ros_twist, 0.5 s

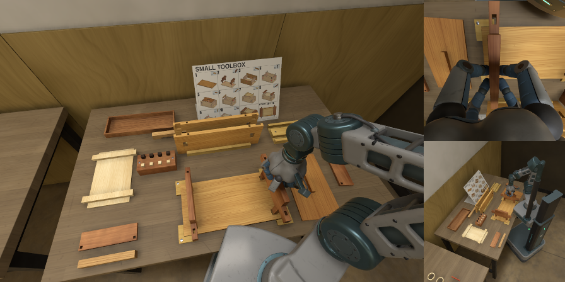R 340 86 945, 0 -1 -100, 24 97 -1, 24, tips 0 -22 156, 21 0 156, 0 21 157, -21 0 157. Base. Head 22 54. Camera 8 190 1543, 54 22 -81, 37 -93 0

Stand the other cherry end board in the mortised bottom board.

twist: {linear: {x: 0.001, y: 0.000, z: -0.017}, angular: {x: 0.01, y: 0.02, z: 0.02}}
gripper: {position: 0.009}
thumb: {thumb_x: 0.000, thumb_y: 0.000, thumb_z: 0.000}
index: {index_x: 0.000, index_y: 0.000, index_z: 0.000}
middle: {middle_x: 0.000, middle_y: 0.000, middle_z: 0.000}
ring: {ring_x: 0.000, ring_y: 0.000, ring_z: 0.000}
cmd_vel: {linear: {x: 0.000, y: 0.000}, angular: {z: 0.000}}
head: {pan: 0.00, tilt: 0.00}
